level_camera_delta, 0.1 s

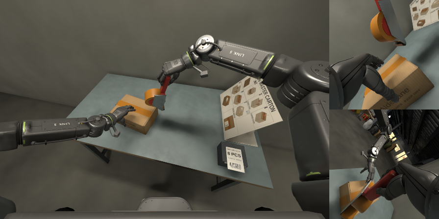R 2 332 428, -33 93 16, -92 -27 -29, 15, tips 15 23 104, 20 52 105, 3 51 105, -8 36 47, -18 35 43. L -194 547 400, 19 91 36, -44 40 -80, 81, tips 13 10 103, 17 -89 104, 3 -90 106, -11 -90 102, -23 -88 85. Base. Head 0 50. Camera 705, 0 77 64, 100 0 0

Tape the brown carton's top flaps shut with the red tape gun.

R488497496494522525485t500537481i497481492m501481489r500499500l500500500 L494514493502493499500i500501500m500500500r500499500l500500500 B500500500
